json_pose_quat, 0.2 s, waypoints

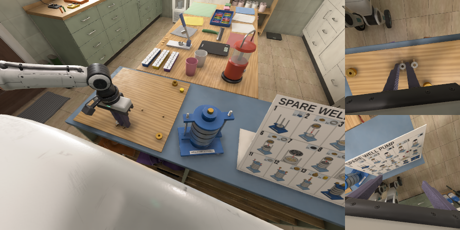R 361 -399 1201, 0 0 -100, -48 -88 0, 128. L 348 351 846, 0 0 -100, -6 100 0, 21. Base. Head 23 54. Camera 137 28 1359, 54 23 -81, 39 -92 0
{"right": {"position": [0.361, -0.399, 1.201], "rotation": [0.000, 0.969, -0.246, -0.001], "gripper": 0.128}, "left": {"position": [0.348, 0.351, 0.846], "rotation": [0.000, 0.032, -0.999, -0.001], "gripper": 0.021}, "base": [0.000, 0.000, 0.000], "head": [0.398, 0.950]}

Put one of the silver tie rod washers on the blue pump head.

{"left": {"position": [0.348, 0.351, 0.849], "gripper": 0.012}, "head": [0.397, 0.948]}
